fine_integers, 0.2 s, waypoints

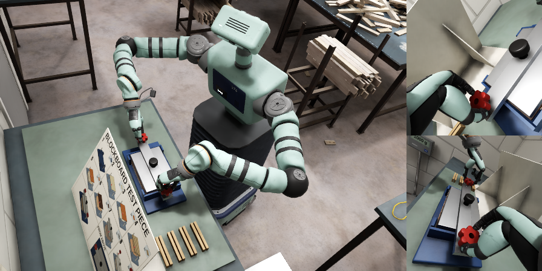R 512 -63 927, -14 20 -97, 64 76 6, 14, tips 12 21 104, 12 58 105, 5 38 53. L 576 174 926, 2 0 -100, -90 43 -2, 15, tips 13 -20 104, 12 -58 105, 5 -38 52. Base. Camera 950 592 1830, -52 -43 -74, -74 66 14
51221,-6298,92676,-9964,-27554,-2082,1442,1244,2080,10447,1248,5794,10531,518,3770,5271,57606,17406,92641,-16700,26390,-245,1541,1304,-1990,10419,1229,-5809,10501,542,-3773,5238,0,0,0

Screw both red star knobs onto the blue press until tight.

50821,-6745,92876,-10423,-28832,-818,1476,1231,1969,10443,1247,5915,10506,520,3768,5281,57025,17656,92841,-16709,26377,-246,1627,1328,-1838,10426,1257,-5939,10518,542,-3779,5246,-3,-5,-4
